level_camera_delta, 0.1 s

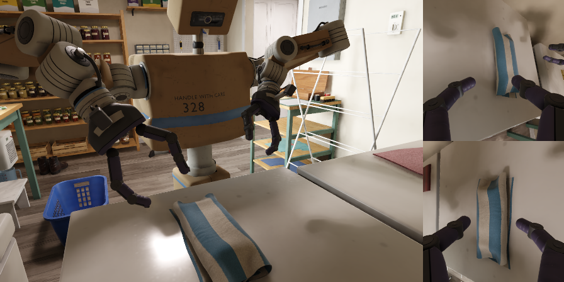R -86 195 394, 62 76 -18, -78 56 -29, 64, tips 0 -41 146, 0 40 147. L 106 194 588, -26 60 -76, -72 -64 -26, 50, tips 0 34 146, 0 -33 146. Base. Camera 332, -1 30 95, 100 3 0

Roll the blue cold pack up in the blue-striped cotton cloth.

R494484505493503510499t500499500i500500500 L500500500500500500499t500500500i500499500 B500500500
